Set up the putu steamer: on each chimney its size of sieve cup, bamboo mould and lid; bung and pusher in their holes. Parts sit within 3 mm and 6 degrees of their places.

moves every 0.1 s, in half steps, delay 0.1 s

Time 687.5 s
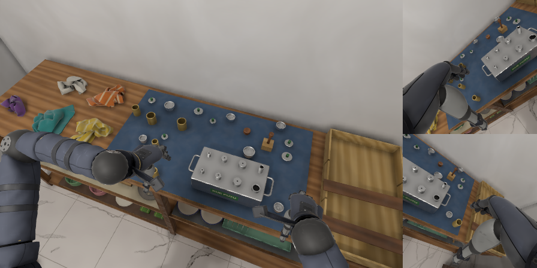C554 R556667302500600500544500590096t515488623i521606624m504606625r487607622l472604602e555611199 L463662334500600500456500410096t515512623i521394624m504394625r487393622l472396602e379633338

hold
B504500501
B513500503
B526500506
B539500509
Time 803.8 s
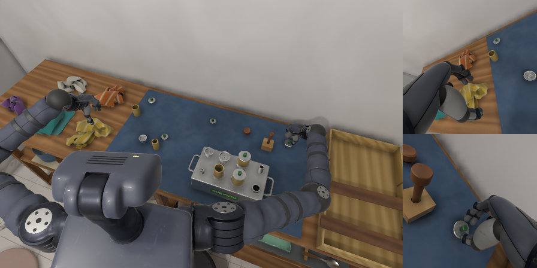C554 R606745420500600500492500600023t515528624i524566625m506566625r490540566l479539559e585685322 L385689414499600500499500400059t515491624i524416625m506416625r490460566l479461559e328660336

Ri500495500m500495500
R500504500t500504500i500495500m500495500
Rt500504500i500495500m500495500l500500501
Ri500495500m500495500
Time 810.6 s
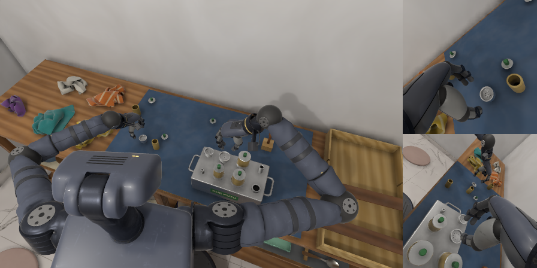C554 R522685373500600500409500541025t514527624i524567625m506567625r490541564l479539557e592666309 L421732425500600499468499405054t515488624i524419625m506419625r490460566l479461559e346678355

R525474531502536499500r500500502l500500502 L510536503e510512505
R524476530500538500500m501500500 L503522503
R524478530500538500500 L501510502
R525480531500536500500
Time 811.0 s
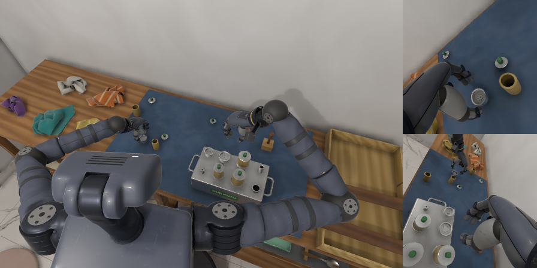C554 R528679379499600500424500565025t514527624i524567625m506566625r490541566l478539559e592665310 L423739425500600500466500406054t515488624i524419625m506419625r490460566l479461559e349682356

R525480531500536500500
R525482531501536497500
R525484531501536497500
R527486533500538500500
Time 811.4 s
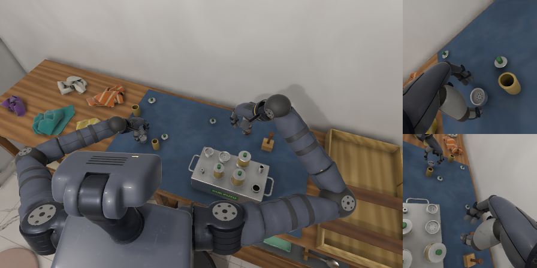C554 R533675386500600500444500583025t514527624i524567625m507566625r490541566l478539559e591666313 L423739425500600500466500406054t515488624i524419625m506419625r490460566l479461559e349682356

R528490534500538500500
R528494534502536499500
R529500536502536499500
R529506536500536500500
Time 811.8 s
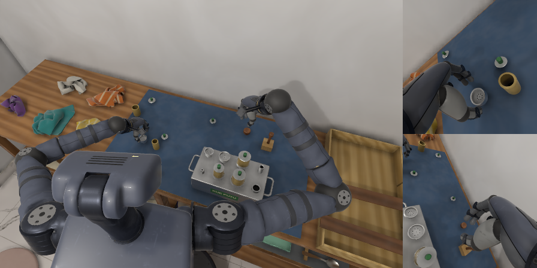C554 R539673394500600501470499595025t514527624i524567625m507566625r490541566l478539559e590666317 L423739425500600500466500406054t515488624i524419625m506419625r490460566l479461559e349682356

R530518536499536498500
R528530534499536498500
R521540526500536500500
R515546518502532499500
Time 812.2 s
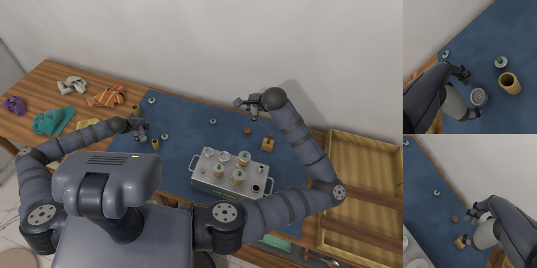C554 R546678402500600500498500600025t514527624i524567625m507566625r490541566l478539559e589668321 L423739425500600500466500406054t515488624i524419625m506419625r490460566l479461559e349682356

R508546510502526499500
R504544505500520500500e502502493
R503532501499512498500
R502520499
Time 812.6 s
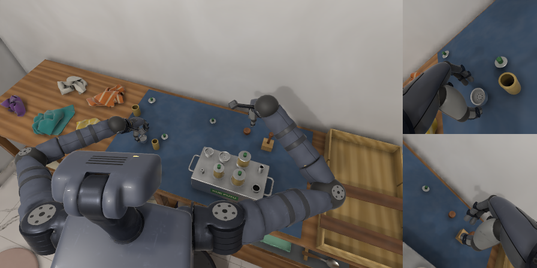C554 R547688404500600500516500599025t514527624i524567625m507566625r490541566l478539559e589670320 L423739425500600500466500406054t515488624i524419625m506419625r490460566l479461559e349682356

R500510500500502500500
hold
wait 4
L497498499
hold
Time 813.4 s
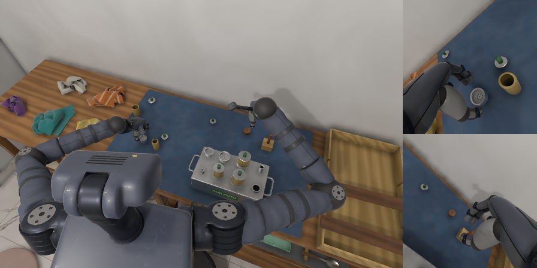C554 R547690404500600500517500599025t514527624i524567625m507566625r490541566l478539559e589670319 L423739425500600500466500406054t515488624i524419625m506419625r490460566l479461559e349682356

hold
hold
L500508500
L500518500t500499500
L500526500t500495500i500503500m500503500
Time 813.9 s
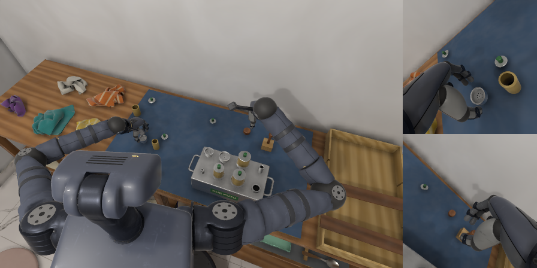C554 R547690404500600500517500599025t514527624i524567625m507566625r490541566l478539559e589670319 L423740425500600500466500406054t515488624i524419625m506419625r490460566l479461559e348682356

L501528502t500497500
L500524500t500495500i500505500m500505500
L500514500t500496500i500505500m500505500
L502506499t500496500i500505500m500505500
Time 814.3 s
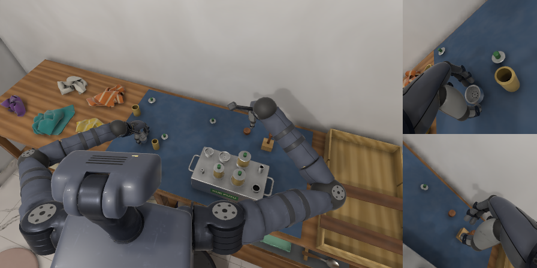C554 R547690404500600500517500599025t514527624i524567625m507566625r490541566l478539559e589670319 L423746425500600500466500406046t515484625i524423625m506423625r490460566l479461559e349685356

L502504499t500496500i500505500m500505500
L500504500t500496500i500505500m500505500
Lt500496500i500505500m500505500
Lt499500500i500505500m500505500
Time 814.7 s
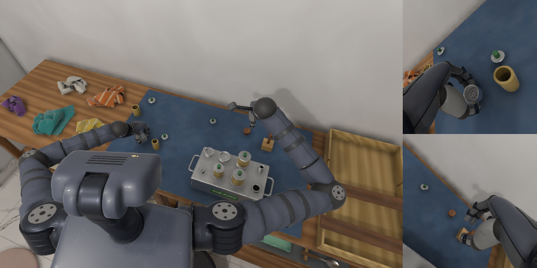C554 R547690404500600500517500599025t514527624i524567625m507566625r490541566l478539559e589670319 L423747425500600500466500406036t515480625i524429625m506429626r490460566l479461559e350685355

Lt500496499i499502499m500502499
Lt501490498i499503499m500503498r500500498l500500498
Lt501483497i499504499m500505498r500500497
L500498500t501484497i499506499m500506498l501500497
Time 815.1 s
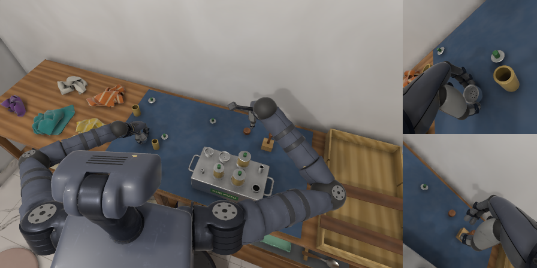C554 R547690404500600500517500599025t514527624i524567625m507566625r490541566l478539559e589670319 L423747425500600500466500406034t515479624i524430625m506430625r490460565l478461558e350685355

L500486500500502500500i499507499m500507498r500500497
L501468497i499508498m500508498r500500497l501499498
L506448493500504500500l501500498
L515432488500506500500r500500497l500500498
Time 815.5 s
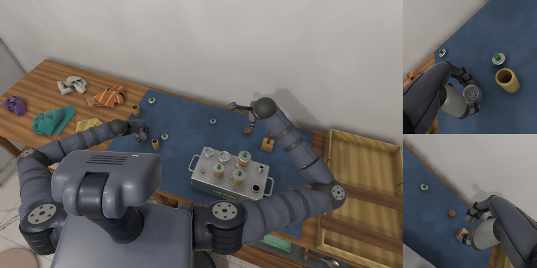C554 R547690404500600500517500599025t514527624i524567625m507566625r490541566l478539559e589670319 L423742425500600500465500406033t515478624i523430625m506430625r490460561l479460556e349684356

L533422475500508500500e500464513
L550422462500512500500r500499497l500500498e506464517
L563430451498514501500e516472520
L571440446498516501500e524478523
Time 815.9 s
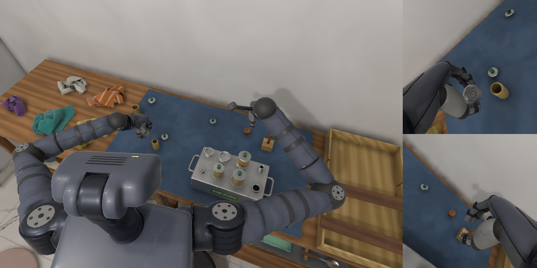C554 R547690404500600500517500599025t514527624i524567625m507566625r490541566l478539559e589670319 L431726419500600500458500409033t515478624i524430625m506430625r491459558l479460553e349677358

L576452442500516500500r499499499l500499499e529480526
L578460439500518500500
L579464438497518499500
L581470438499518498500r500499499l500499499
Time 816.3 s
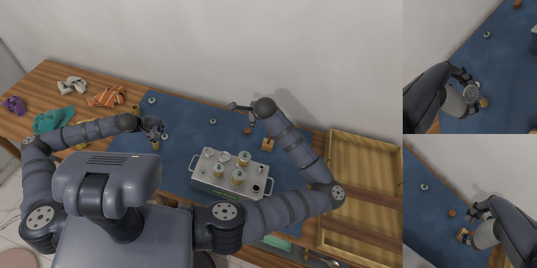C554 R547690404500600500517500599025t514527624i524567625m507566625r490541566l478539559e589670319 L448715406500600500447500415033t515478624i524430625m506430625r490458557l479459552e355673363

L582476435500518500500
L584478434500520500500
L584482434500518500500
L584488434500518500500e572488526
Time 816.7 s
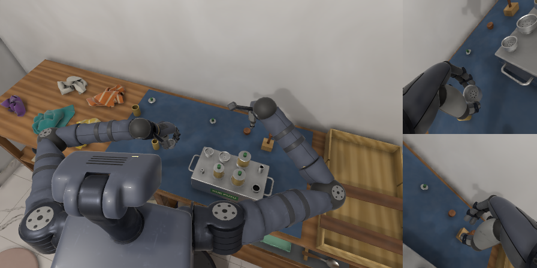C554 R547690404500600500517500599025t514527624i524567625m507566625r490541566l478539559e589670320 L466710391500600500435500424033t515478624i524430625m506430625r490458556l478459551e368672370

L584494434498516501500
L584496434497514499500
L579502436499512498500
L571508444502510499500
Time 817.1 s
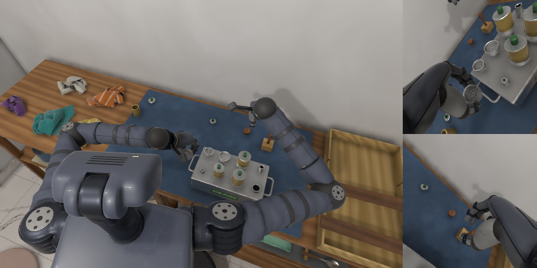C554 R548690404501600500517500599025t514527624i524567625m507566625r490541566l478539559e589670320 L485709377500600499427500432033t515478624i524430625m506430625r490458556l478459551e385670375

L556514456500508500500
L539518468499506498500
L521518482
L508516493500502500500
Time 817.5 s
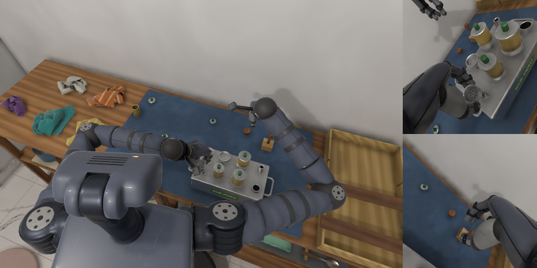C554 R548690404500600500517500599025t514527624i524567625m507566625r490541566l478539559e589670320 L496712368500600500423500436033t515478624i524430625m506430625r490458556l478459551e399672376

hold
L500502500
hold
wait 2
L500504500
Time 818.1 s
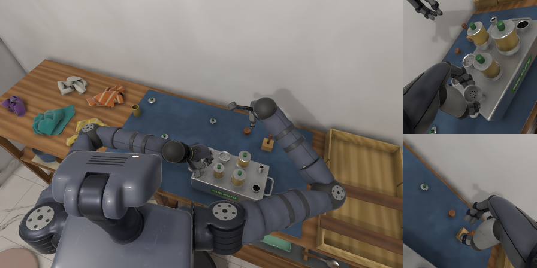C554 R548690404500600500517500599025t514527624i524567625m507566625r490541566l478539559e589670319 L497714368500600500423500436033t515478624i524430625m506430625r490458556l478459551e400674375

L501508502
L501510502
L500510500
L500512500
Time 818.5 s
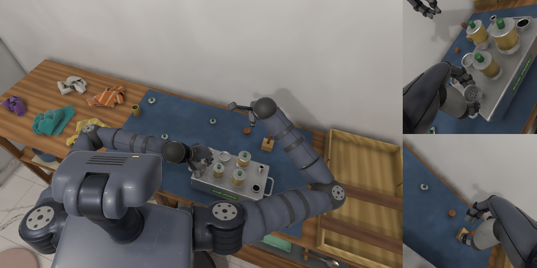C554 R548690404500600500517500599025t514527624i524567625m507566625r490541566l478539559e589670319 L497716368500600500423500436033t515478624i524430625m506430625r490458556l478459551e400675375

L500512500
L500510500
L500510500
L500512500
